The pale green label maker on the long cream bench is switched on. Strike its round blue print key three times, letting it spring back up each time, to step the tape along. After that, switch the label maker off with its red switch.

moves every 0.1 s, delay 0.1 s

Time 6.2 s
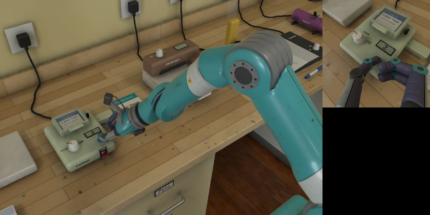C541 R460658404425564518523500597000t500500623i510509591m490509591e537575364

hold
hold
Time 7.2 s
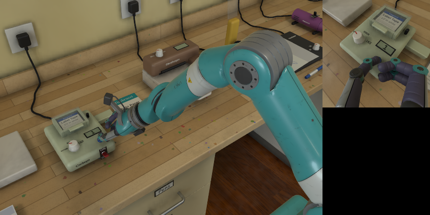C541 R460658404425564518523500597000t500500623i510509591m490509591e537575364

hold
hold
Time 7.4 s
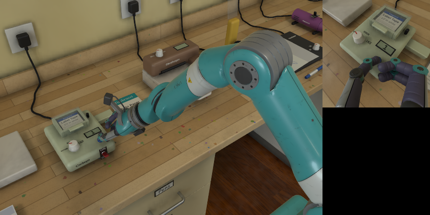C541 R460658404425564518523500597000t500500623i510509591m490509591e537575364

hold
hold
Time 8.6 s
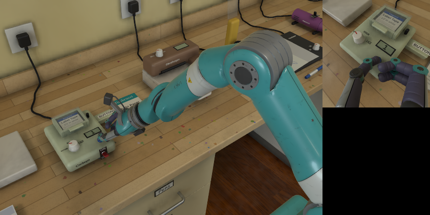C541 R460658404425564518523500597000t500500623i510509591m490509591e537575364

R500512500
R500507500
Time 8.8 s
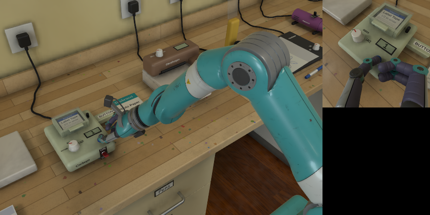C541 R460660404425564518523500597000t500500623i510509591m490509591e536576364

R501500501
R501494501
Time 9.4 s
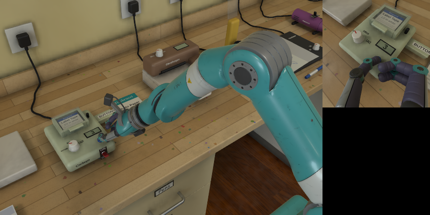C541 R460658404425564518523500597000t500500623i510509591m490509591e537575364

hold
hold
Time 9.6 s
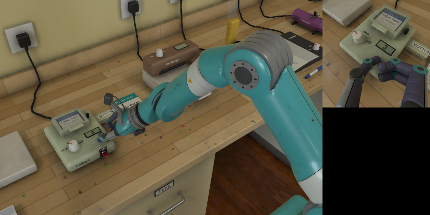C541 R460658404425564518523500597000t500500623i510509591m490509591e537575364

hold
hold
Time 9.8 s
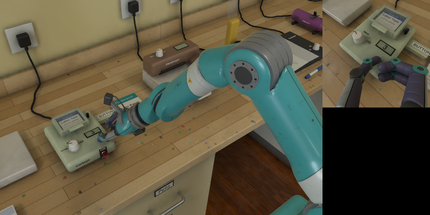C541 R460658404425564518523500597000t500500623i510509591m490509591e537575364

hold
hold
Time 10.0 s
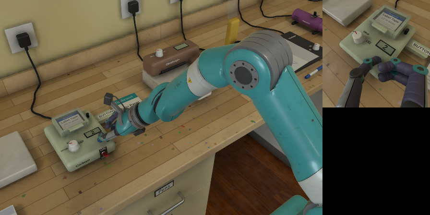C541 R460658404425564518523500597000t500500623i510509591m490509591e537575364

hold
hold
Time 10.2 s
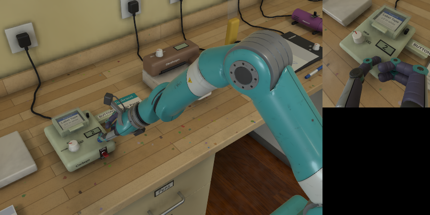C541 R460658404425564518523500597000t500500623i510509591m490509591e537575364

hold
hold
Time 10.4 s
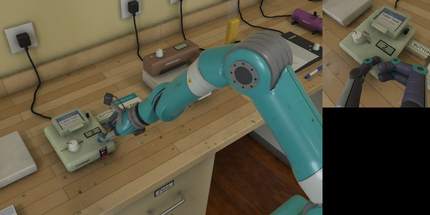C541 R460658404425564518523500597000t500500623i510509591m490509591e537575364

hold
hold
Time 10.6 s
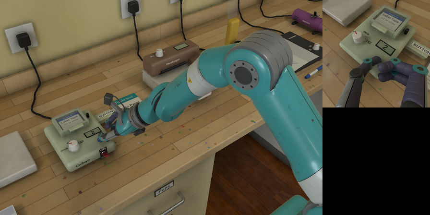C541 R460658404425564518523500597000t500500623i510509591m490509591e537575364

hold
hold
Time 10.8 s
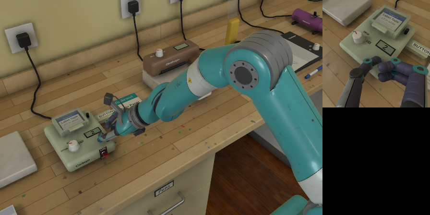C541 R460658404425564518523500597000t500500623i510509591m490509591e537575364

hold
hold
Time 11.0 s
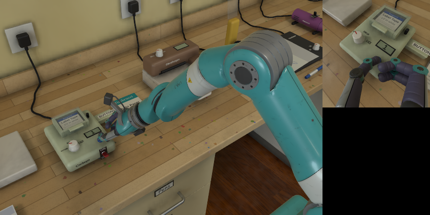C541 R460658404425564518523500597000t500500623i510509591m490509591e537575364

hold
hold
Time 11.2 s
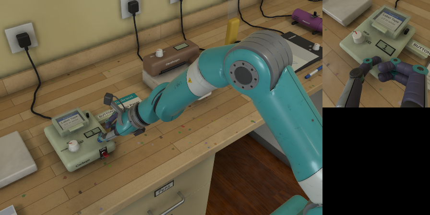C541 R460658404425564518523500597000t500500623i510509591m490509591e537575364

hold
hold
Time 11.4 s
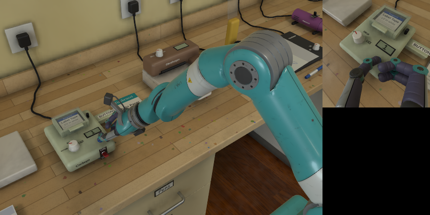C541 R460658404425564518523500597000t500500623i510509591m490509591e537575364

hold
hold
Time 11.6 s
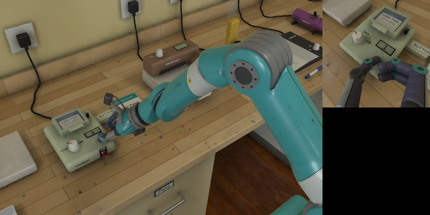C541 R460658404425564518523500597000t500500623i510509591m490509591e537575364

hold
hold
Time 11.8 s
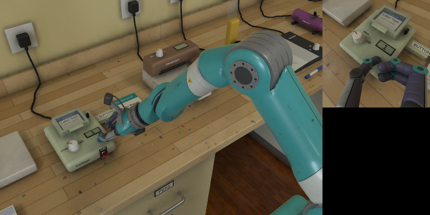C541 R460658404425564518523500597000t500500623i510509591m490509591e537575364

hold
R500506500
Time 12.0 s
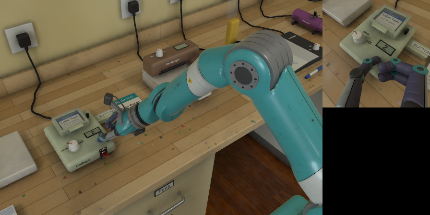C541 R460658404425564518523500597000t500500623i510509591m490509591e537575364

R500512500
R500512500
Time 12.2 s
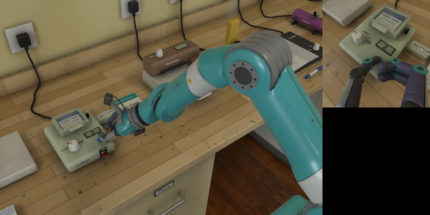C541 R460659404425564518523500597000t500500623i510509591m490509591e537576364

R500507500
R500500500
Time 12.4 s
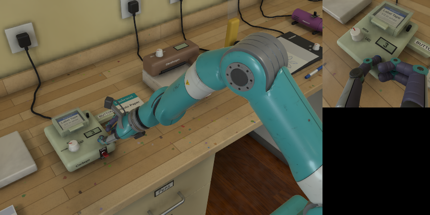C541 R460661404425564518523500597000t500500622i510509591m490509591e536577365

R500493500
R501490499
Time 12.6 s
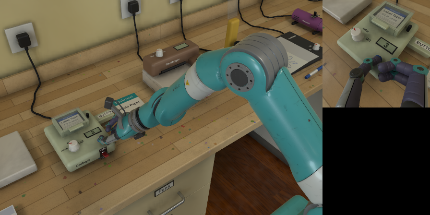C541 R460661404425564518523500597000t500501622i510509591m490509591e536577365

R502491495
R505494489
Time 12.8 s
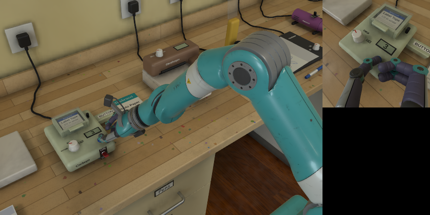C541 R460659404425564518523500597000t500500622i510509591m490509591e537575364

R507498483
R509503480
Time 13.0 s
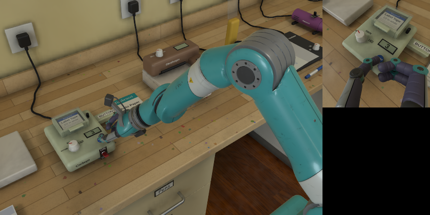C541 R461657402425564518523500597000t500500623i510509591m490509591e538574362

R508506482
R505509488
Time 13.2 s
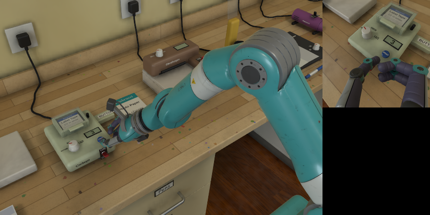C541 R463658398425564518523500597000t500500623i510509591m490509591e539572360

R503510493
hold
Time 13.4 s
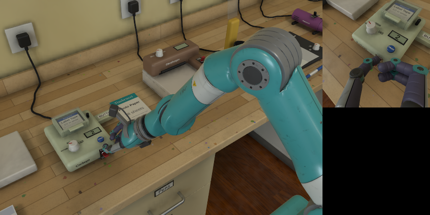C541 R464660395425564518523500597000t500500623i510509591m490509591e539572359

hold
R500500500
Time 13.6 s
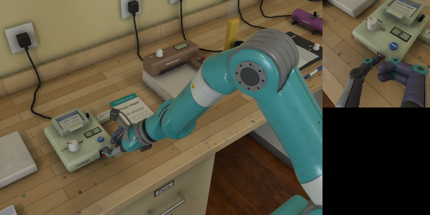C541 R464661394425564518523500597000t500500623i510509591m490509591e538572359

hold
hold
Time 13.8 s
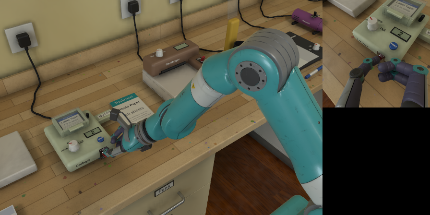C541 R464661394425564518523500597000t500500623i510509591m490509591e538572359

hold
hold
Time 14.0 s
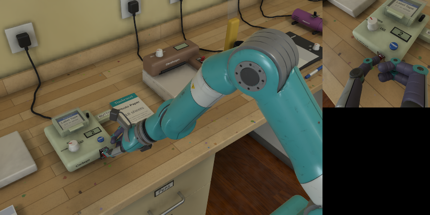C541 R464661394425564518523500597000t500500623i510509591m490509591e538572359

hold
hold
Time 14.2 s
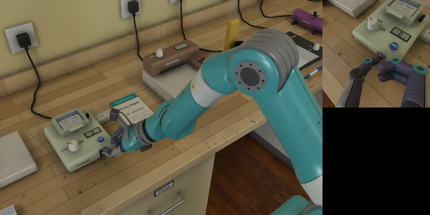C541 R464661394425564518523500597000t500500623i510509591m490509591e538572359

hold
hold
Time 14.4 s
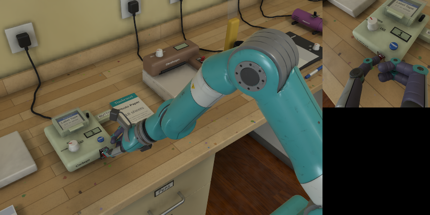C541 R464661394425564518523500597000t500500623i510509591m490509591e538572359

hold
hold
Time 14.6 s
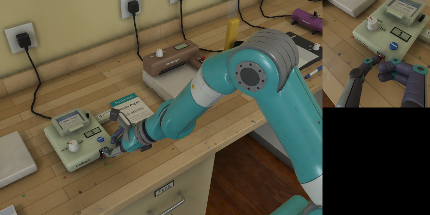C541 R464661394425564518523500597000t500500623i510509591m490509591e538572359

hold
hold
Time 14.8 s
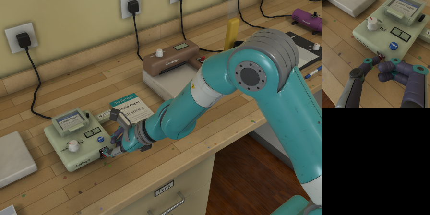C541 R464661394425564518523500597000t500500623i510509591m490509591e538572359

hold
hold
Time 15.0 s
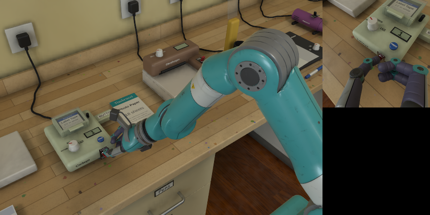C541 R464661394425564518523500597000t500500623i510509591m490509591e538572359

hold
hold
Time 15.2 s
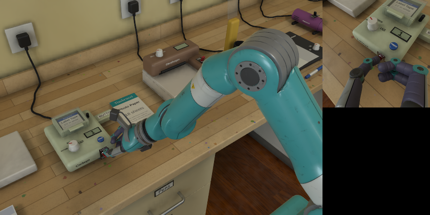C541 R464661394425564518523500597000t500500623i510509591m490509591e538572359

hold
hold
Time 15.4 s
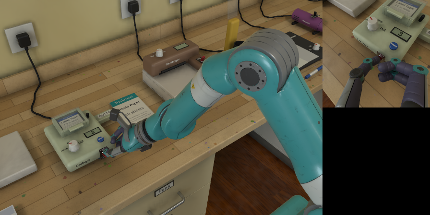C541 R464661394425564518523500597000t500500623i510509591m490509591e538572359

R500505500
R500509500
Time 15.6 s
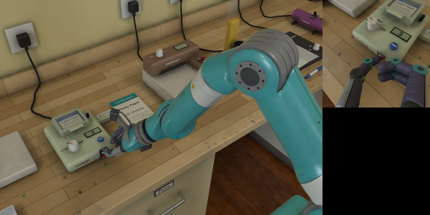C541 R464661394425564518523500597000t500500623i510509591m490509591e538572359

R500511500
R500510500
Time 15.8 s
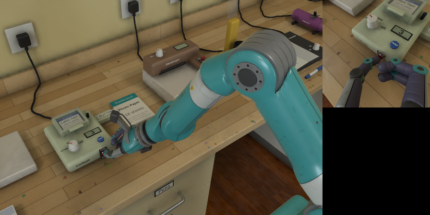C541 R464663394425564518523500597000t500500623i510509591m490509591e537573360

R500509500
R500508500
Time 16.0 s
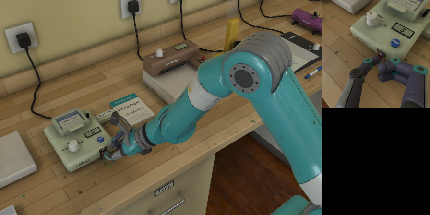C541 R464665394425564518523500597000t500500622i510509591m490509591e536575361

hold
hold
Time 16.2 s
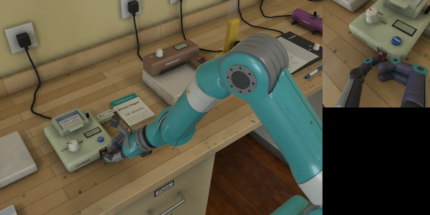C541 R464666394425564518523500597000t500501622i510509591m490509591e535575361

hold
R501495500
